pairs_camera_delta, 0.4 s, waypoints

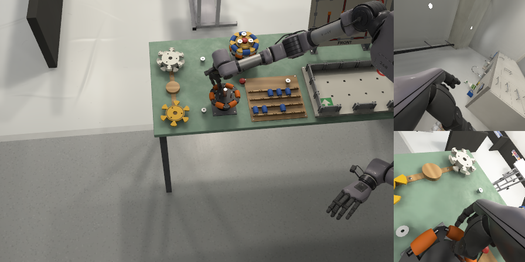R 100 -223 2072, 23 76 62, -37 -52 77, 18, tips 15 24 124, 22 68 126, 5 45 63, -12 43 56, -28 40 51. L 510 292 1534, -45 86 24, 63 12 77, 96, tips 15 12 123, 26 -105 124, 5 -106 125, -16 -106 122, -40 -102 103. Base. Camera 2556, 1 -51 -86

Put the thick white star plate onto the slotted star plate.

R: position x=+1 y=-6 z=-11 grip=+1 thumb thumb_x=+0 thumb_y=-1 thumb_z=+0 index index_x=+0 index_y=+1 index_z=+0 middle middle_x=+0 middle_y=-2 middle_z=+9 ring ring_x=+0 ring_y=-2 ring_z=+7 little little_x=+0 little_y=-2 little_z=+7 | L: position x=+0 y=+0 z=+0 rotation rx=+0.3 ry=+0.1 rz=-0.1 | base forward=+0 left=+0 turn_left=+0.0
